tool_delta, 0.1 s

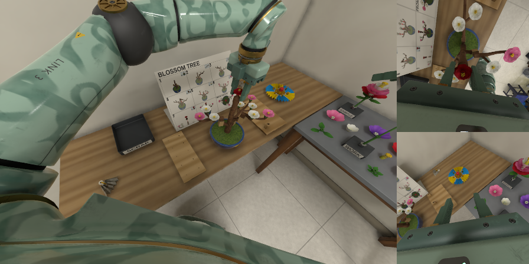R 582 233 373, -1 66 75, 100 1 0, 49. L 140 300 378, -1 100 0, 58 1 -82, 34. Base. Head 14 54. Camera 582, 0 81 58, 100 0 0

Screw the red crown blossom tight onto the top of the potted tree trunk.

R500500500 L500501499500500512493 B500500500
